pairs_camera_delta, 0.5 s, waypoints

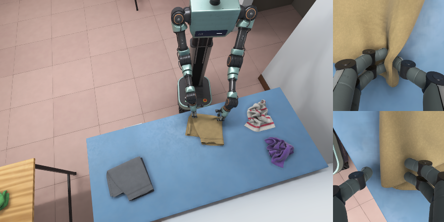R 246 18 1569, 26 53 81, -12 85 -52, 47, tips 0 -33 145, 12 31 146, -12 31 147. L 443 60 1559, -18 53 83, -7 -85 52, 3, tips 0 13 143, 12 -8 146, -12 -7 146. Base. Camera 2301, -4 -40 -91

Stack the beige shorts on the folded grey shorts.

R: position x=+4 y=+10 z=+27 rotation rx=-0.1 ry=+1.4 rz=+0.3 grip=-1 thumb thumb_x=+0 thumb_y=+0 thumb_z=+1 index index_x=+0 index_y=+0 index_z=+0 middle middle_x=+0 middle_y=+0 middle_z=+0 | L: position x=+0 y=+0 z=+0 rotation rx=+0.1 ry=+0.0 rz=+0.0 grip=-3 thumb thumb_x=+0 thumb_y=-21 thumb_z=-11 index index_x=+0 index_y=+19 index_z=-10 middle middle_x=+0 middle_y=+19 middle_z=-11 | base forward=+0 left=+0 turn_left=+0.0
